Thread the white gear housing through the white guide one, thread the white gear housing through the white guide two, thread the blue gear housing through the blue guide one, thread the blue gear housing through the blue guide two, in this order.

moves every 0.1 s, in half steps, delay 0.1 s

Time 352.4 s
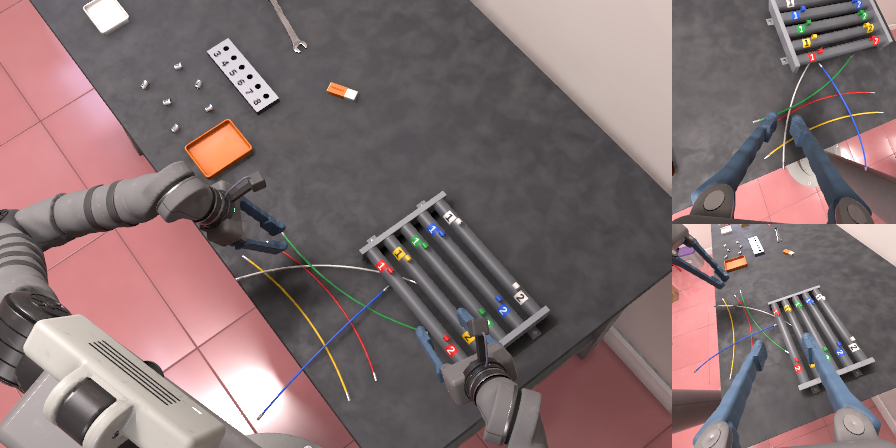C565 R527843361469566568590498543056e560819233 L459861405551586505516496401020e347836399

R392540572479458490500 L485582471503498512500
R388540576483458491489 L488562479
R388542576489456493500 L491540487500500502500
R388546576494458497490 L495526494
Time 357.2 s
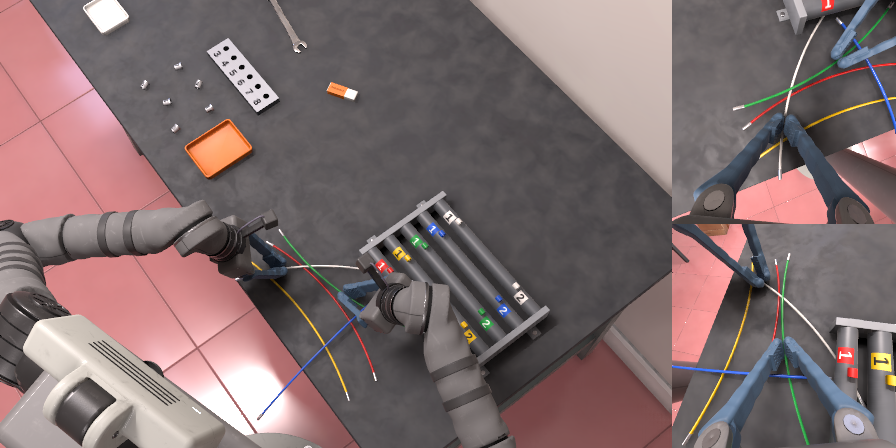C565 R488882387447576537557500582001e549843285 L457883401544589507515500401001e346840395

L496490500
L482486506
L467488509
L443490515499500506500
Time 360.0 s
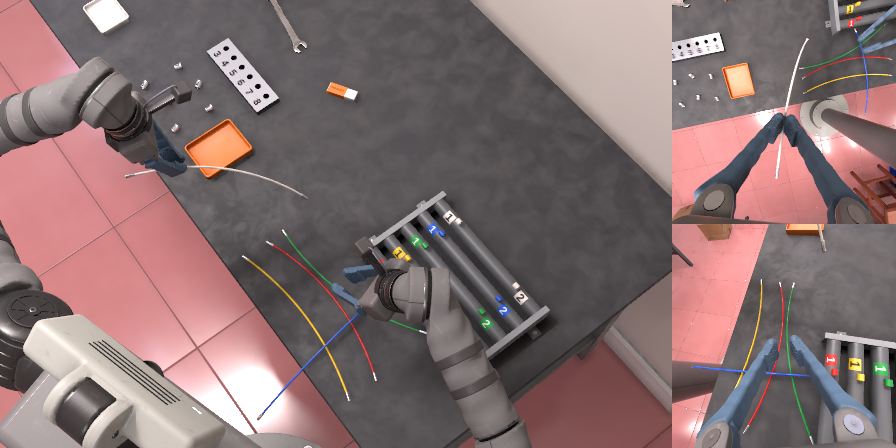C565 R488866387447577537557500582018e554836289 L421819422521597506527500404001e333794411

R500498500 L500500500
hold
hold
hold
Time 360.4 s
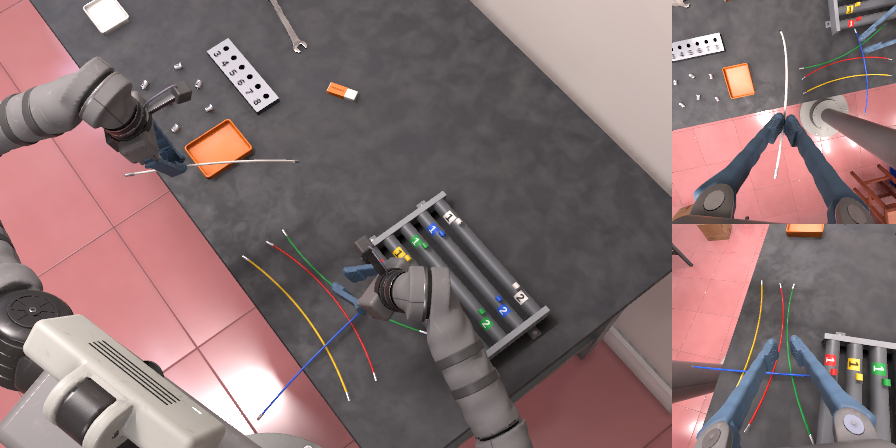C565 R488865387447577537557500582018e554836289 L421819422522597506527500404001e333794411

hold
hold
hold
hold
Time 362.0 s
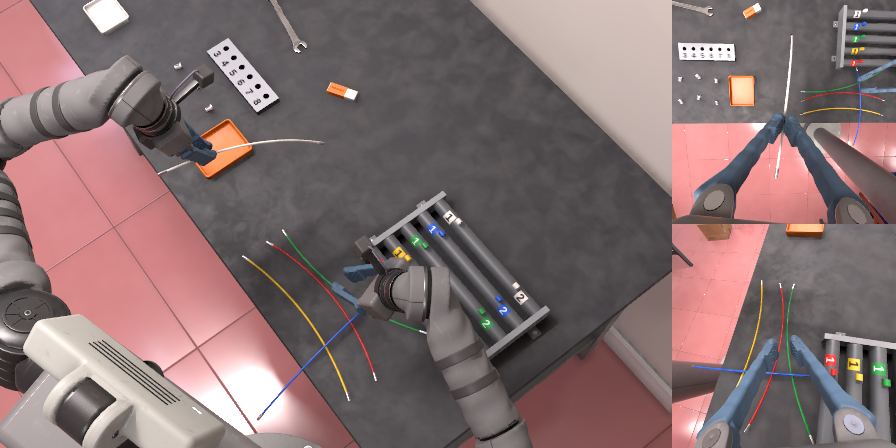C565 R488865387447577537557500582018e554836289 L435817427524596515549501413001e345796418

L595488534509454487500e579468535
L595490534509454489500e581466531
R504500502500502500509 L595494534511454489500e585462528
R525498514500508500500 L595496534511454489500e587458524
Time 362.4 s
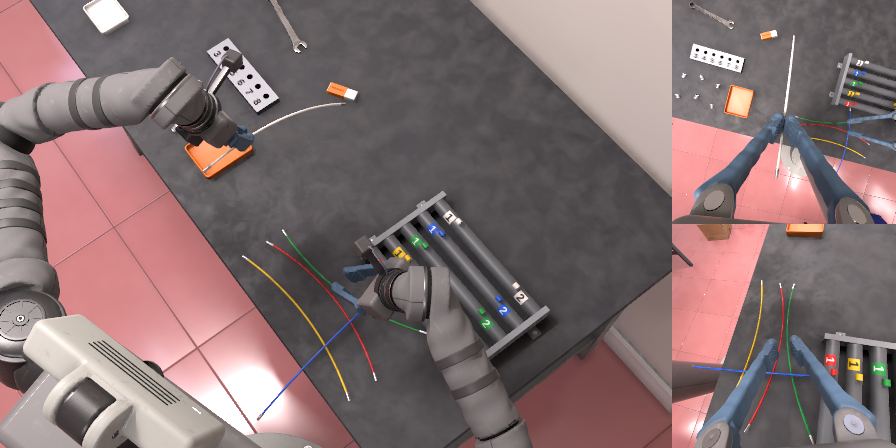C565 R488865387447577537557500582018e554836289 L450815433525593526570501429001e358791424

R553496527500514502519 L595500532511454491500e588454520
R584494543500524502500 L595502534511454491500e594452516
R605494553500530502530 L595506534511454491500e595452511
R618494560500536502500 L593510534511454489500e597454507
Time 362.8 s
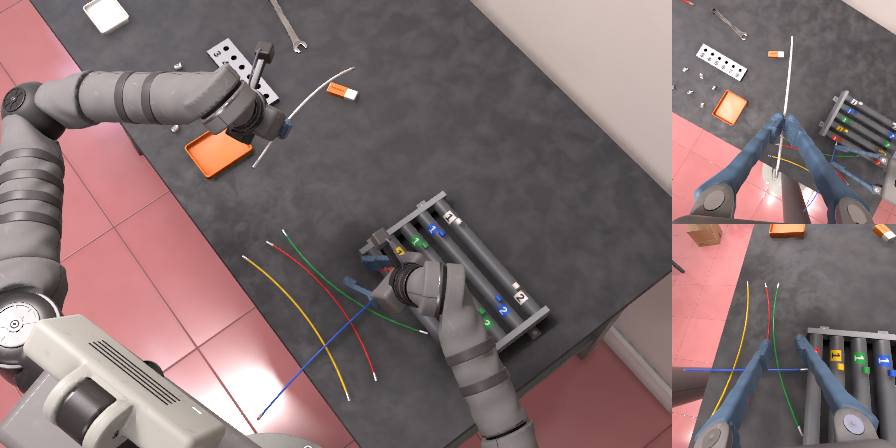C565 R496865392450576541564501577045e555835288 L466815438520591537586501450001e373784428

R622496563500536502510 L593512532509454487500e597456501
R626498565500538502500 L593516532507454487500e596462497
R626502565500538500510 L593518532505454486500e598466491
R626504565500538500500 L593522532505454484500e595472487
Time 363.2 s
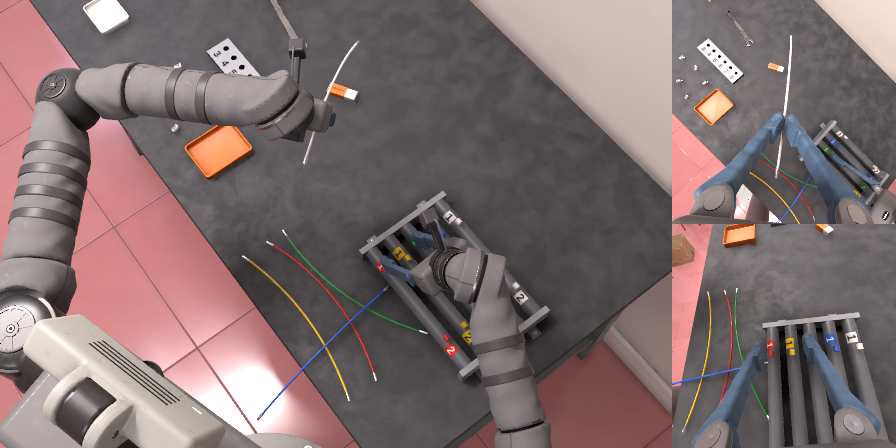C565 R516864402458576550578502562063e556833289 L481817444515588546597497474001e389776428

R626510565498538500510 L591526530502456482500e593476484
R626512563500538500500 L591528530500456480500e591482480
R626516563500538500509 L591532528500456478500e590486476
R624518563500538502500 L587542524500456480500e592492472
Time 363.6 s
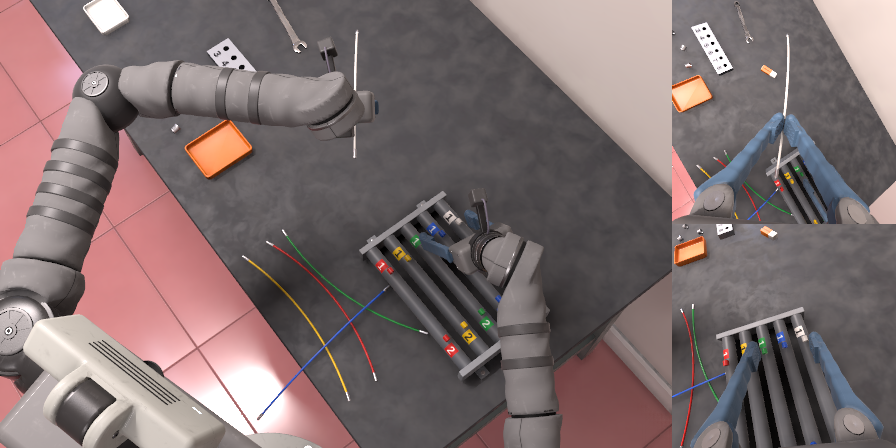C565 R537865413469576557589503545083e556831293 L496821449510586550599488500001e405772426

R626520563500538500509 L580558519500456482500e591500468
R622522561500538500500 L567584510499456486500e589508466
R616522556500536500503 L552608501499458490500e587520464
R595518548500530500500 L539626492499460494500e581538463
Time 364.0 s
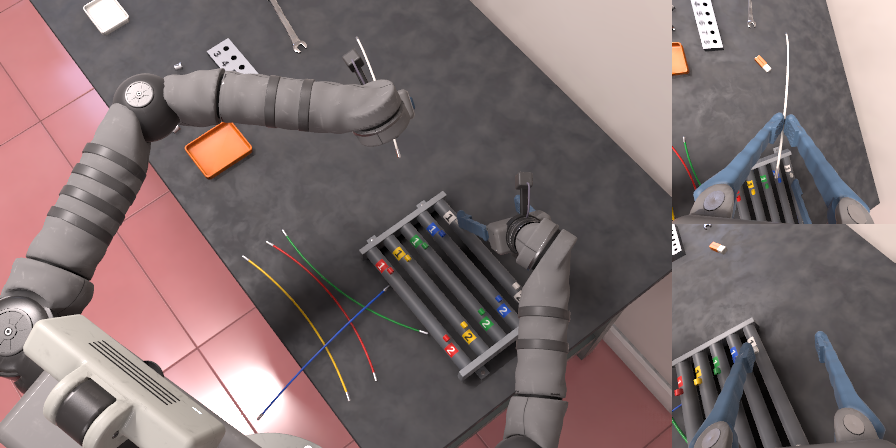C565 R557869423480576562597505526098e554830300 L509831452505585552595480524001e420771421

R574514536500524500500 L529634485500464496500e579548461
R551508526500516498500 L522638482500464498500e574564457
R532506515500510498500 L522636482502466498500
R519504510500506498500 L520630480500468498500
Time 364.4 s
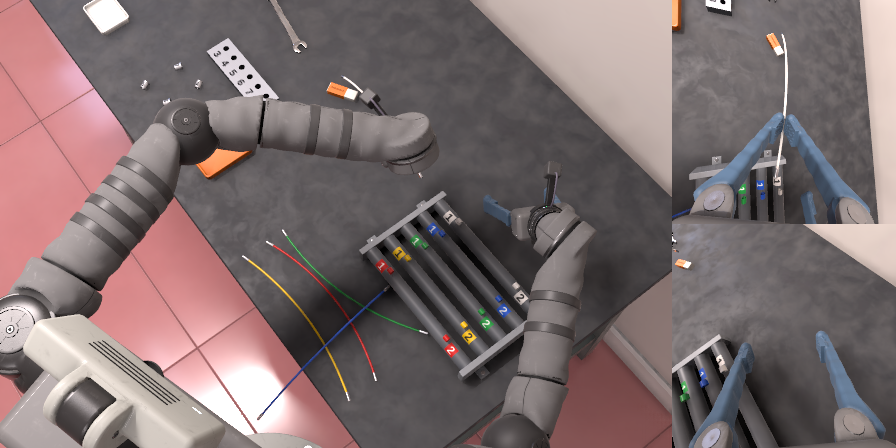C565 R569871429487576564599505514098e552827308 L514853450495585552587478544001e434777414

L522618478500472500500e569570442
L524590472500480500500e559552444
R502500502 L525560470502488500500
L522530472
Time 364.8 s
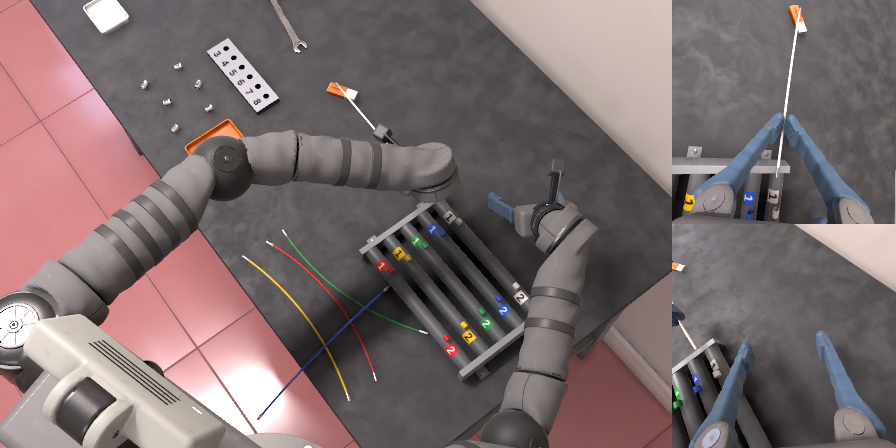C565 R570871430489576564599505512098e551826309 L517871447487585550579478557001e446789405

L516514478
L511504485500500498500
hold
L504500496
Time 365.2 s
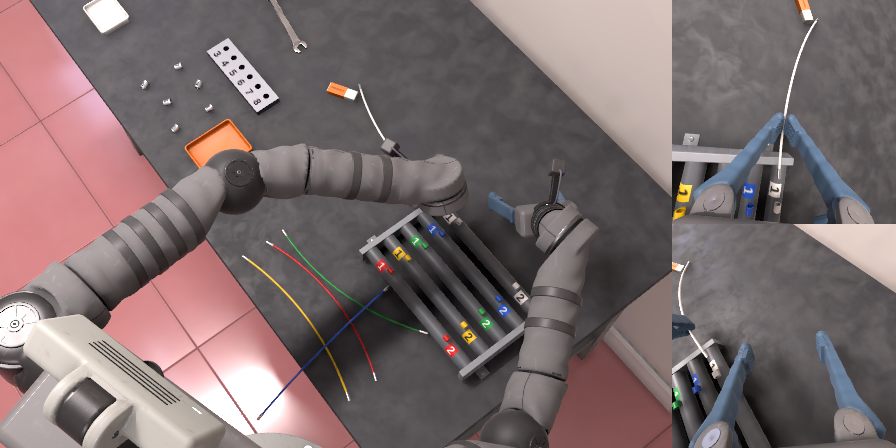C565 R570871430489576564599505512098e551826309 L520873443487585551578477558001e450792401

hold
hold
hold
L509496493500502500500
L519492486500504500500
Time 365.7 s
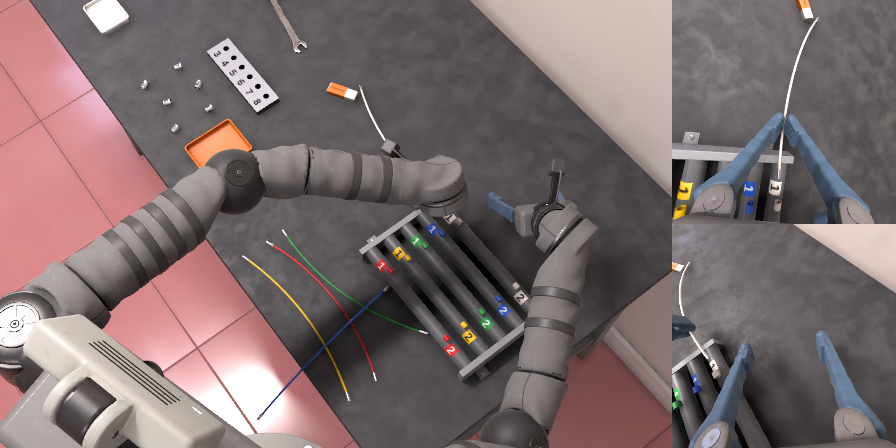C565 R570871430489576564599505512098e551826309 L520873443487585551578477558001e450792401

L524490482500506500500
L523492484
L515496487500504500500
L511498489
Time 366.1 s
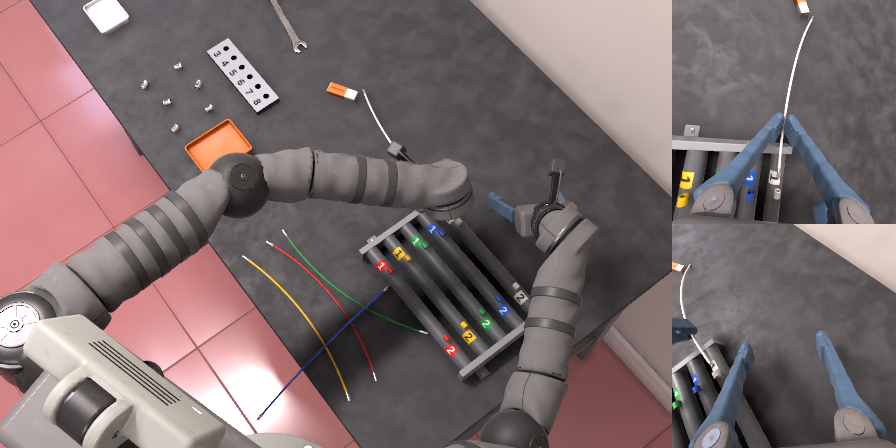C565 R570871430489576564599505512098e551826309 L523872441488585551580477556001e452792399

hold
L504500496
hold
L502500498
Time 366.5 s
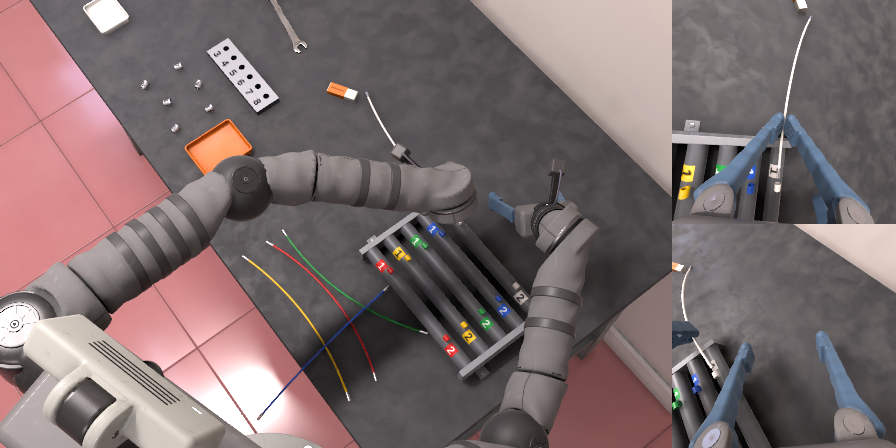C565 R570871430489576564599505512098e551826309 L525872439489585551580477555001e453792398

hold
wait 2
L502500498
L505500493
L507500491
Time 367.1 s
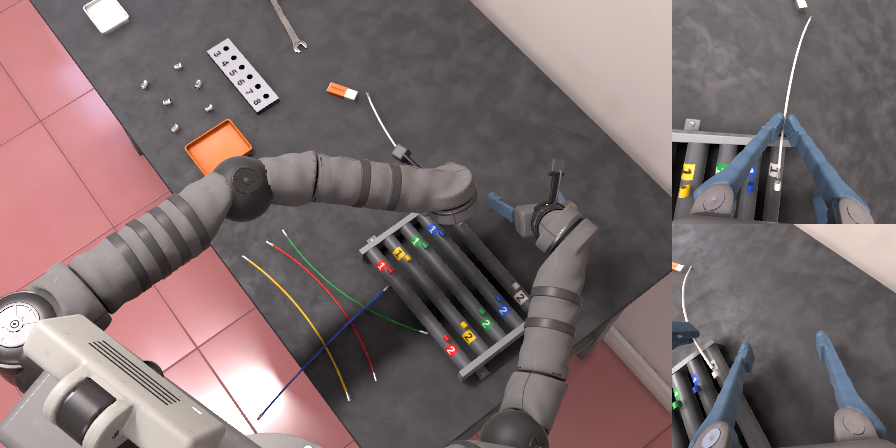C565 R570871430489576564599505512098e551826309 L525872439489585551580477555001e453792398

L507500489
L507500489
L509500489
L509500489
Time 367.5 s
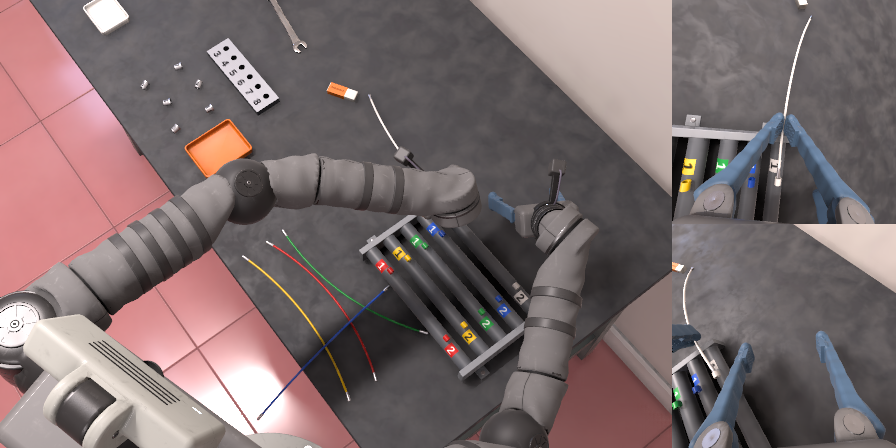C565 R570871430489576564599505512098e551826309 L526872437489585551580477555001e454792396

L509500489
L509502489
L509502489
L509502489
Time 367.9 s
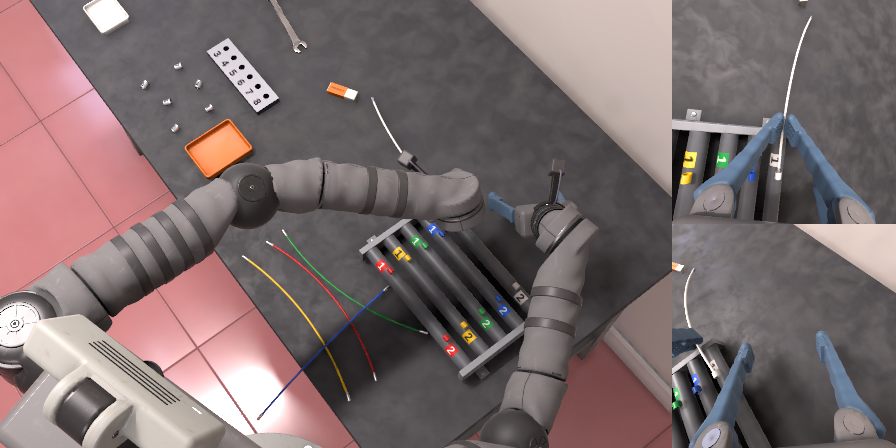C565 R570871430489576564599505512098e551826309 L528872436489585551580477555001e455792395

L509500489
L507502489
L509502489
hold
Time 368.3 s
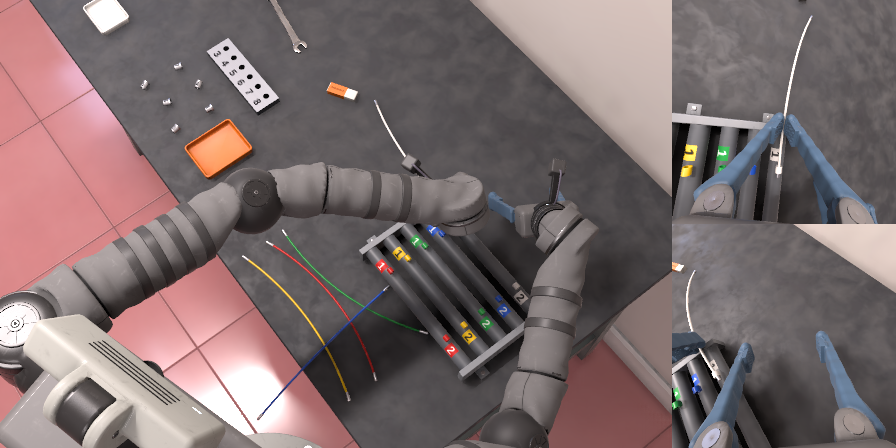C565 R570871430489576564599505512098e551826309 L529872434489585551580477555001e457793393

hold
L502500498
hold
hold
L511502487
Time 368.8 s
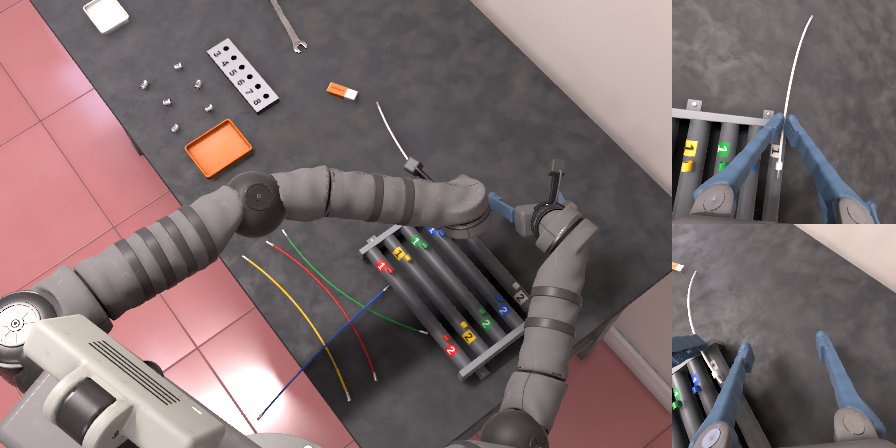C565 R570871430489576564599505512098e551826309 L530872433489585551580477555001e457793392

L522504476
L529506465
L529506465500500500515
L520504476
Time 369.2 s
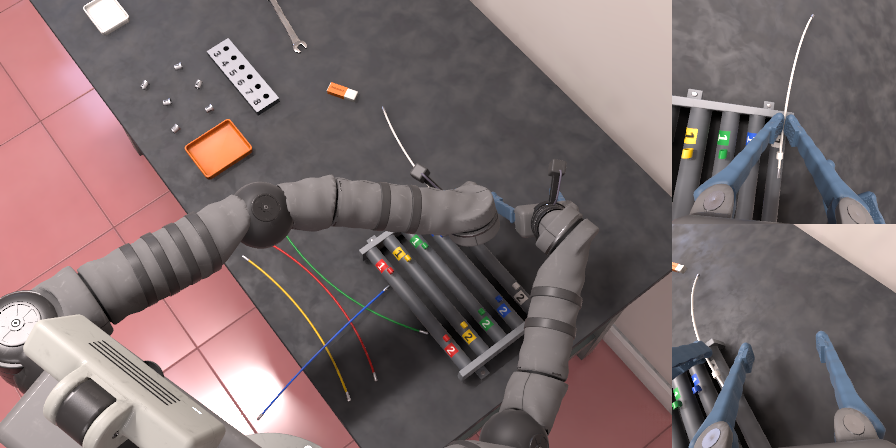C565 R570871430489576564599505512098e551826309 L533873429489585551580478555001e460794388

hold
hold
L500496500500500500505
L488478505
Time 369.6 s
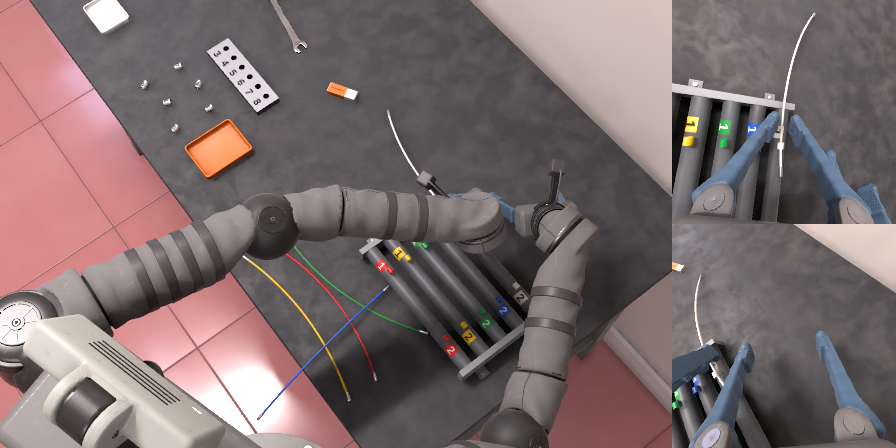C565 R570871430489576564599505512098e551826309 L535873427489585551580477555020e463795384

L477456512500502502505
L459444514502510504500
L447446511503520508503
L436462502503530512500
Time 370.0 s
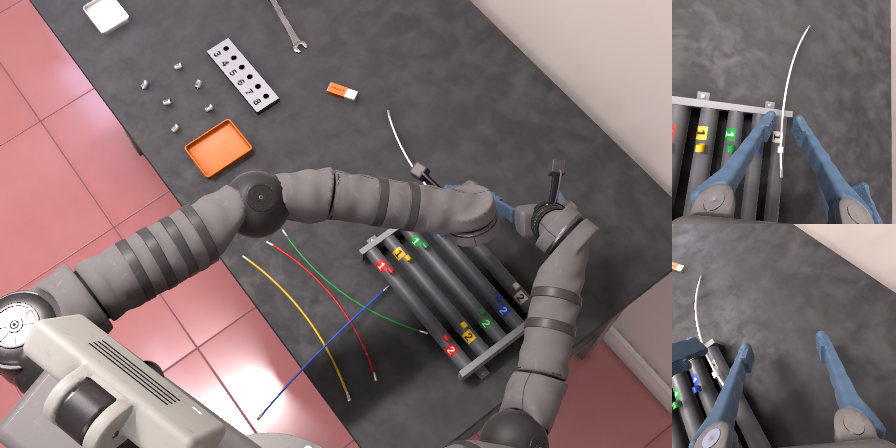C565 R570871430489576564599505512098e551826309 L531867428490585552582478552028e459790390

L433480496503536516500
L433494490506540518500
R498500498500500500488 L435500488506542518500
R483496493502490500500 L436502486506544518500
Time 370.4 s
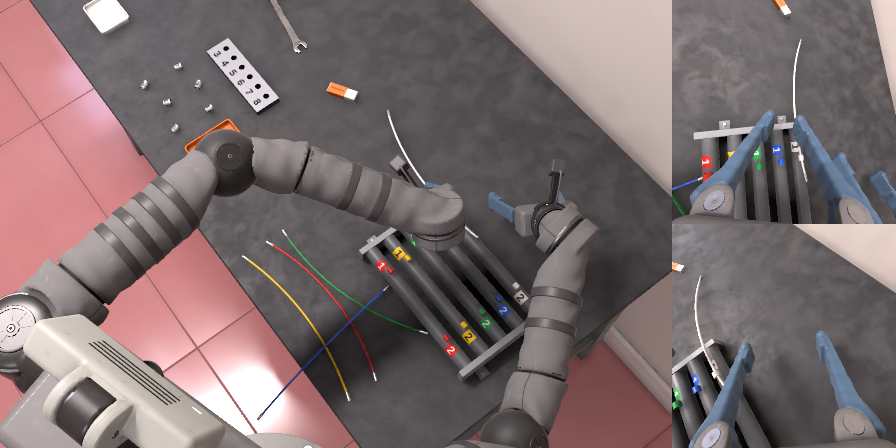C565 R570871430489576564599505512098e551826309 L521863428495582556593483534029e449781403

R467492487502480498466 L438502482506544518500
R446486479504468498500 L444502475505544516500
R433482472504458498460 L449502466505544516500
R425480469504452498471 L456502456507544513500
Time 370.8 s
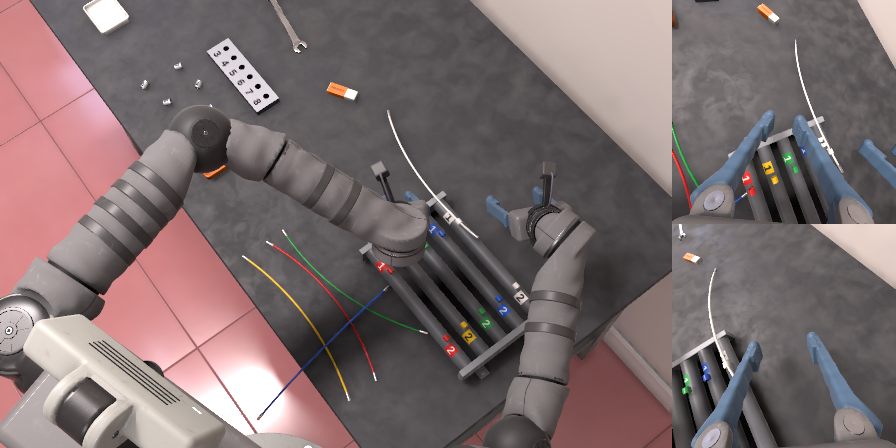C565 R565870428482575563597503523059e552827307 L511864425502580560599491509029e440776410

R421480467504450498469 L461502447507544511500
R421480467504450498500e507498489 L466502437507544509500
R423484467504454498493 L471502428507546507500
R431496468502464500500 L480502417507546505500
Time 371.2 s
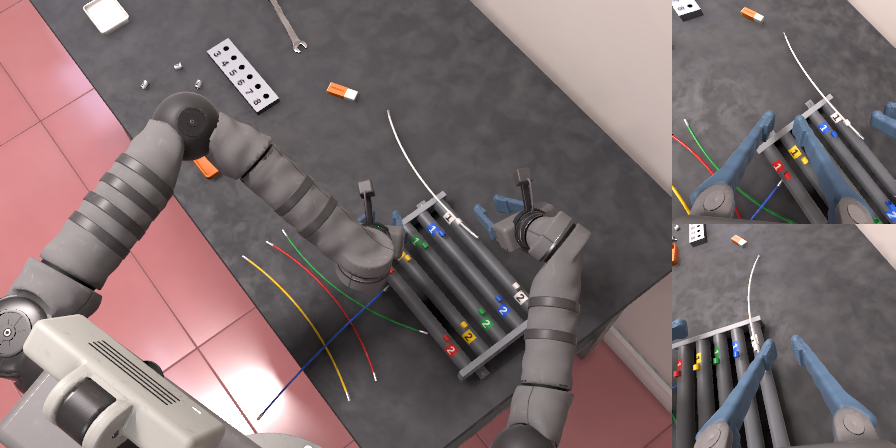C565 R552867422468575558588500548020e554826304 L505864416513578562599497483029e435771413

R445508471500476500500 L486502409504546502500
R462514475 L491502398504546502500
R474514482 L496502392504546500500
R485508489 L500502388506546499500
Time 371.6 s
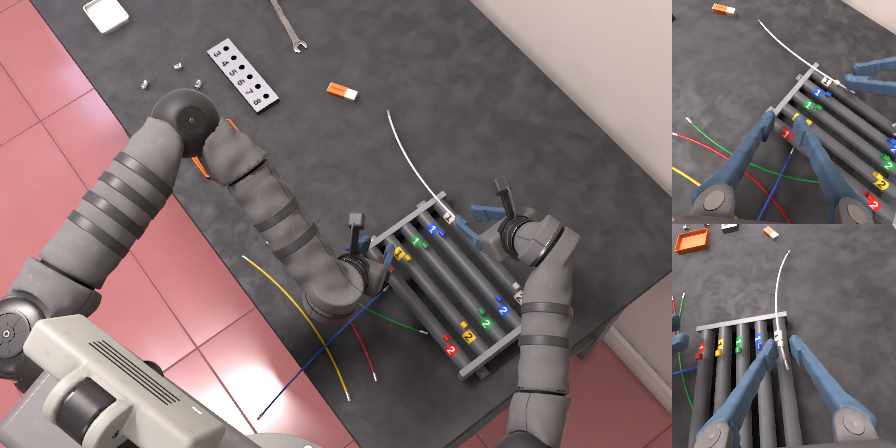C565 R543868418461575554580500559019e555828301 L503864401528576559591499458029e436768412

R491506495 L500502392504544498500e541476464
L499502406504538498500e546464456
R498502498 L501502426502530498500e542458454
L500502454502520500500
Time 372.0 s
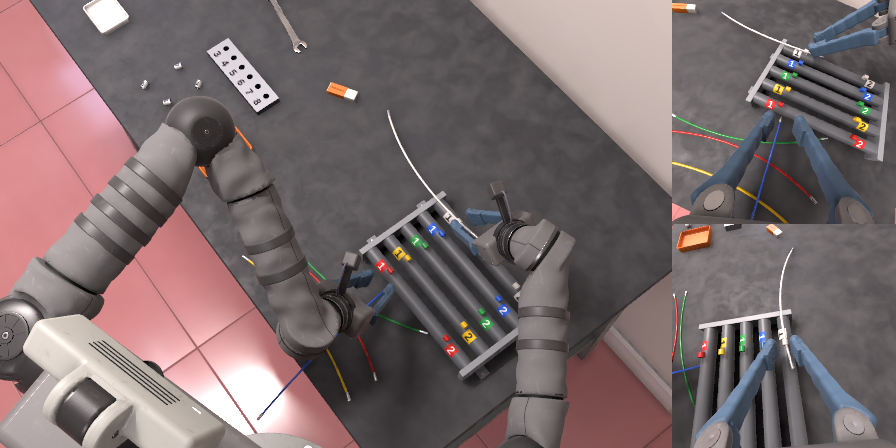C565 R542869417460575553580500560019e555829300 L503864384542574553578500438029e442765407

hold
hold
hold
hold
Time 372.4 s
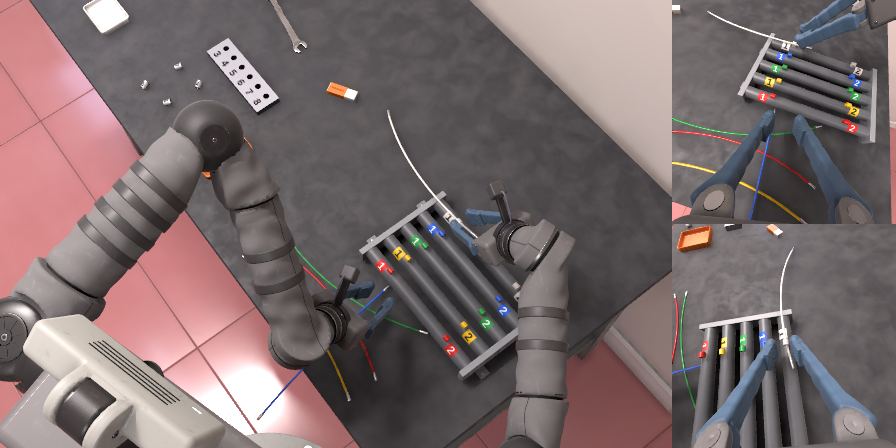C565 R542869417460575553580500560019e555829300 L503864380546573550574500433029e446761403

R500510504
R501522506
R499530508
R501528506
R500518504
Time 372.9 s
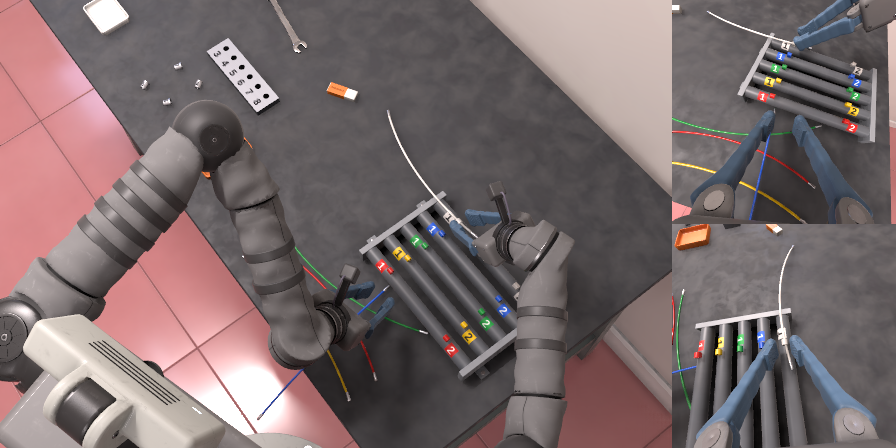C565 R542871417460575553580500560019e554830301 L503864380546574550574500433029e446761403

hold
R500504502
R500502500502500500480
hold
